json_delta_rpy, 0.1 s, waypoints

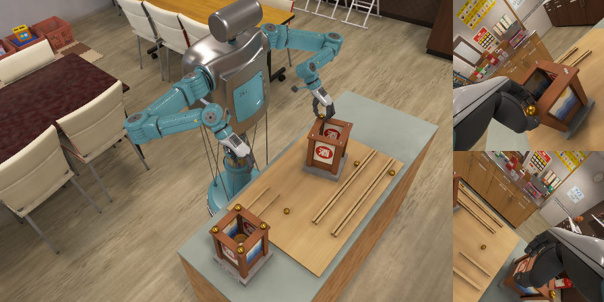R 400 -361 1155, 0 0 -100, 100 0 0, 46, tips 15 16 124, 21 77 125, 4 77 125. L 428 138 1055, 0 -1 -100, -100 -4 0, 27, tips 15 -27 124, 24 -69 125, 6 -69 125. Base. Camera 986 -939 2101, -52 45 -73, 73 68 -10

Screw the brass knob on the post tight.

{"right": {"position": {"x": 0.2, "y": 0.4, "z": -0.5}, "rotation": {"roll": -0.2, "pitch": 0.2, "yaw": -0.1}, "grip": 0.47, "thumb": {"thumb_x": 0.1, "thumb_y": -0.4, "thumb_z": 0.0}, "index": {"index_x": 0.0, "index_y": 0.3, "index_z": 0.0}, "middle": {"middle_x": 0.1, "middle_y": -0.5, "middle_z": -0.1}}, "left": {"position": {"x": -0.3, "y": 0.4, "z": -0.8}, "rotation": {"roll": 0.3, "pitch": 0.1, "yaw": 8.9}, "grip": 0.23, "thumb": {"thumb_x": -0.4, "thumb_y": -2.2, "thumb_z": 0.1}, "index": {"index_x": -0.3, "index_y": 3.3, "index_z": 1.0}, "middle": {"middle_x": 0.0, "middle_y": 3.2, "middle_z": 0.7}}, "base": {"forward": 0.1, "left": 0.3, "turn_left": 0.0}}
